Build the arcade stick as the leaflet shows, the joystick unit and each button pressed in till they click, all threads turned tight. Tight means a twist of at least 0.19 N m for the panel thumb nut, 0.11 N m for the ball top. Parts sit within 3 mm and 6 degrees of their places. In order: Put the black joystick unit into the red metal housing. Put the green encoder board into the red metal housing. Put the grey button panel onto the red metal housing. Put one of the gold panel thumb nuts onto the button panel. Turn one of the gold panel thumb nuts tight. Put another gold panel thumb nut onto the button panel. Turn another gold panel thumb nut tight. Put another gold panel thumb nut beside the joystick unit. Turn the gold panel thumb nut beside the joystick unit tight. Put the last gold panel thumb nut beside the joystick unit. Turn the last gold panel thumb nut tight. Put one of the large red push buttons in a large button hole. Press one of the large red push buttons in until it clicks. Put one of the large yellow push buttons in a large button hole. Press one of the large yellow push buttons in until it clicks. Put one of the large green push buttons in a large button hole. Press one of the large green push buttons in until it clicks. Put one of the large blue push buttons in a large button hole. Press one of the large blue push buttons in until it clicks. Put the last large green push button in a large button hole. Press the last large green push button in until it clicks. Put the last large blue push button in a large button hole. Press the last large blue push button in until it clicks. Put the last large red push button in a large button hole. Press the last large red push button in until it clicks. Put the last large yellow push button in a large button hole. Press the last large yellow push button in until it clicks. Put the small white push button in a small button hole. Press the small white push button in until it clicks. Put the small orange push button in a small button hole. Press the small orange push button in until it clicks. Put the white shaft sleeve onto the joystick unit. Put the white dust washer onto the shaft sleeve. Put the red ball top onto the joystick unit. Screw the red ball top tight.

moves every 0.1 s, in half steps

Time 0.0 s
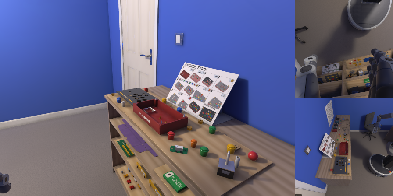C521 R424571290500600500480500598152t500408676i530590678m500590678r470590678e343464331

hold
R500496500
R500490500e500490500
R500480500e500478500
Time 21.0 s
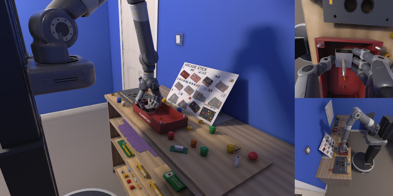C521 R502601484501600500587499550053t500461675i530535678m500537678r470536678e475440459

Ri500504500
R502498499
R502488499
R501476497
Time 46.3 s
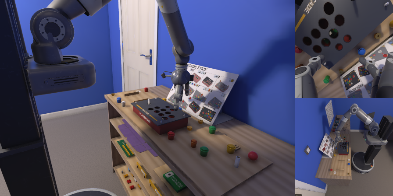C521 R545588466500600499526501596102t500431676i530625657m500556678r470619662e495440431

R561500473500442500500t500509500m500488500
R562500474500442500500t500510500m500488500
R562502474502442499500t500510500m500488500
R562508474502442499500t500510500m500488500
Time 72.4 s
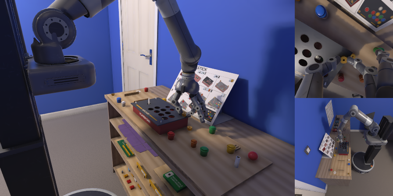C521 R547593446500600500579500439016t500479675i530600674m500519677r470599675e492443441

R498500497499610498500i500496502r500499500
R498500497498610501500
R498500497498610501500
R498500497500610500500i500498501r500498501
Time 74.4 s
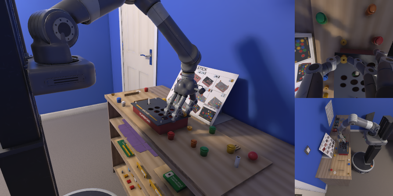C521 R547593446500600500415500448017t500478675i530595676m500519678r470595676e480455467

R499498498500500500500t500499500i500501500m500501500r500501500
R499500498t500498500i500501500m500502500r500501500
R499500498t500497500m500503500
Rt500497500m500503500
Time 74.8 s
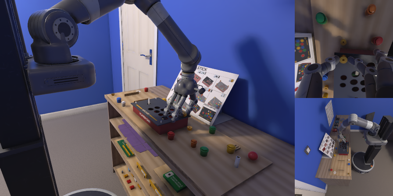C521 R547593445500600500415500448024t500474676i530596676m500521678r470596676e480455467

Rt500494500i500514492m500506500r500514492
Rt500494500i500521487r500521487
Rt500497500i500520487r500520487
Ri500514490m500502500r500515489
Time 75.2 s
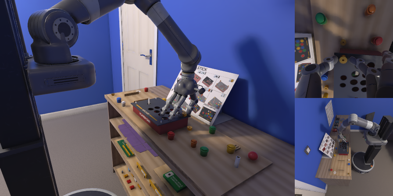C521 R547593445500600500414500448034t500469676i530616664m500527678r470616664e480455467

R500494500t500501500i500509493r500510492
R500484500t500499500i500506495m500502500
R500472500500492500500
R501460497500478500500t500499500i500502498
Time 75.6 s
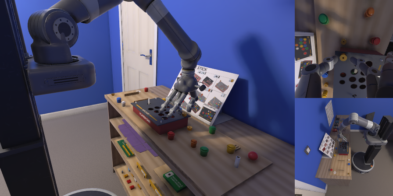C521 R547589445500600500417500444036t500469676i530624658m500528678r470624658e478452466

R504464495500458500500r500501499
R506476494500436500500
R505488492501422502500i500502498
R505496492501418502500i500503497
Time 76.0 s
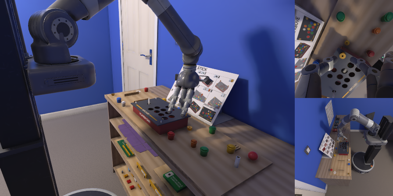C521 R548584444500600500455500411037t500469676i530622659m500529678r470624657e480445459

R506498491500416500500
R508498493500414500500
R508500493500414500500
R506500491500416500500
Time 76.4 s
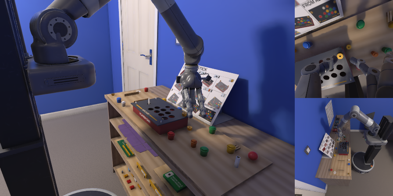C521 R550584442500600500520500402037t500469676i530622659m500529678r470624657e484441451

R504500491501416502500
R505498492501416502500
R506498491500416500500
R506500491502416499500
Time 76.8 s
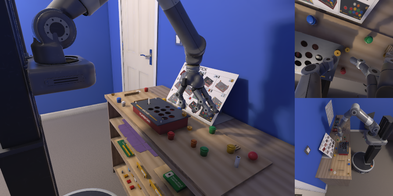C521 R551584440500600500576500434037t500469676i530622659m500529678r470624657e488438442

R506500491503416501500
R505500490500416500500
R505502492500414500500
R505506492500414500500
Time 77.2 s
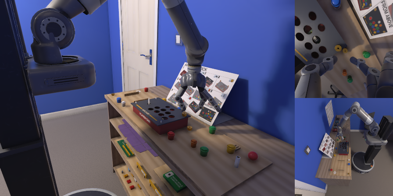C521 R552584439500600500600500495037t500469676i530622659m500529678r470624657e492437432

R506520491500418500500
R506540491500422500500
R504546495500438500500
R502538496500460500500
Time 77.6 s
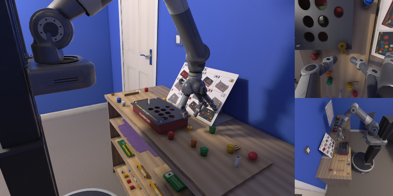C521 R553592437500600500588500547037t500469676i530622659m500529678r470624657e498441425

R501522497500480500500
R500508500500492500500
hold
R500500500
hold
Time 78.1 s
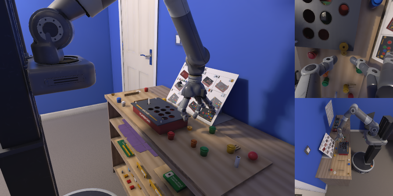C521 R553594437500600500585500552037t500469676i530622659m500529678r470624657e500443425

hold
hold
hold
R502498499
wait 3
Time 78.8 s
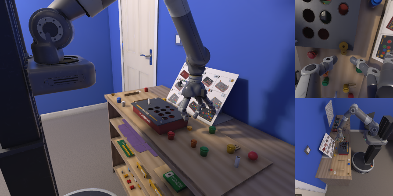C521 R554594437500600500585500552037t500469676i530622659m500529678r470624657e500443424

R500510500
R498520501
R498534501
R498544501
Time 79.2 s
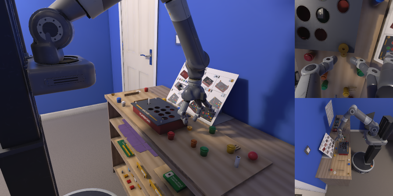C521 R553600437500600500585501552037t500469676i530622659m500529678r470624657e502446425

R499548498
R500540500t500504500i500502498m500496500
R500526500502500499500t500505500m500495500
R500514500t500505500m500495500
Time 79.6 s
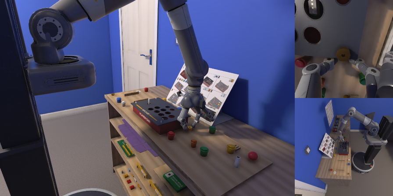C521 R554607437500600500585500552030t500472676i530621660m500525678r470624657e505452426

Rt500505500i500503497m500495500
Rt500505500m500495500
Rt500505500m500495500
Rt500501500m500499500
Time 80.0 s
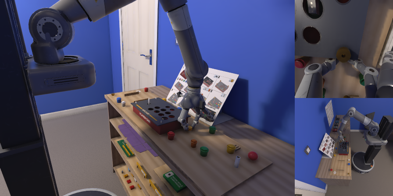C521 R553608437500600500585500552022t500476676i530621661m500522679r470624657e506453425

Rt500502499i500503497m500495498r500499501
Rt500505498i500499500m500490496r500493506
Rt500508497i500495504m500488495
R497490499i500494505m500489496r500492506
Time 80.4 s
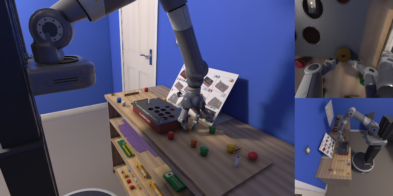C521 R553607437500600500585500552020t500476676i530614666m500520677r470619662e506453425

R497474499500498500500i500495504m500489496r500492506
R497446499500494500500i500496503r500492506
R495422499500488500500r500492505
R486416497500476500500i500497502r500492505
